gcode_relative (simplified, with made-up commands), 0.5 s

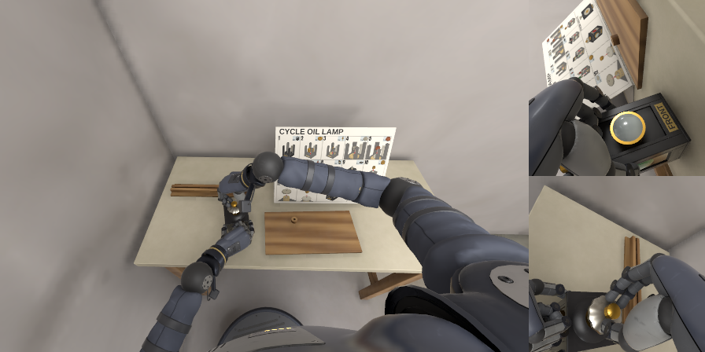R 471 0 160, 0 0 -100, 53 85 0, 19, tips 15 30 124, 24 64 125, 6 64 125, -10 41 58, -22 41 53. L 437 3 73, 89 -3 -45, 4 100 0, 44, tips 14 -8 124, 14 -89 125, 6 -45 63, -10 -43 56, -22 -41 51. Camera 124 -17 708, 61 -14 -78, -22 -97 0

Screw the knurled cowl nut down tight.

T1 G91 G1 X1.8 Y-0.8 Z0.3 A-0.2 B-0.2 C53.2 S20.4
T1 M100 (ring) 0.1 -0.5 5.1
T1 M100 (little) 0.5 -2.0 4.7
T2 G91 G1 X0.0 Y-0.2 Z0.0 A0.0 B0.0 C0.0 S29.1
